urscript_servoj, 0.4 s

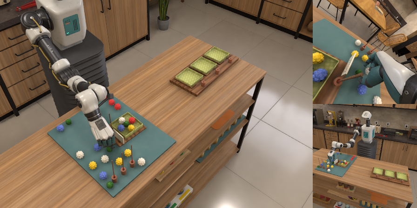R joints 58 -3 62 -3 -77 2, 716 -209 64, 0 0 -100, 100 -1 0, 23, tips 15 20 125, 15 74 125, 6 43 74, -10 40 66, -21 39 59. Torso joints 256. Base. Camera 1457 -553 1095, -54 45 -71, 64 77 0
servoj([1.0200, -0.0458, 1.0884, -0.0587, -1.3453, 0.0320])
rq_move(193)
set_thumb([0.015, 0.020, 0.125])
set_index([0.015, 0.074, 0.125])
set_middle([0.006, 0.043, 0.074])
set_ring([-0.010, 0.040, 0.066])
set_little([-0.021, 0.039, 0.059])
set_torso([0.256])
set_base([0.000, 0.000, 0.0000])

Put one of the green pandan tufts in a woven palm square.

servoj([0.9794, -0.0428, 1.0453, -0.0572, -1.2638, 0.0336])
rq_move(226)
set_thumb([0.015, 0.029, 0.125])
set_index([0.015, 0.065, 0.125])
set_base([0.000, 0.000, -0.0001])
